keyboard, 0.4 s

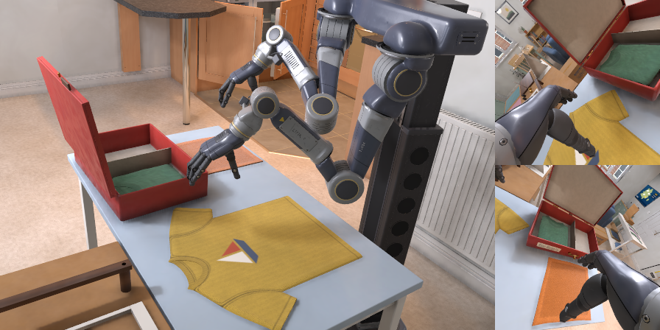R 13 548 1428, 0 100 0, -98 0 -19, 96, tips 15 -12 123, 21 106 124, 4 106 125, -13 107 122, -28 104 102. L -47 606 1048, 0 100 0, 98 0 19, 96, tips 15 12 123, 21 -106 124, 4 -106 125, -13 -107 122, -28 -104 102. Base. Camera 776, 3 48 88, 100 -6 0

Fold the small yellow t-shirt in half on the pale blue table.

R> f32 L> f33
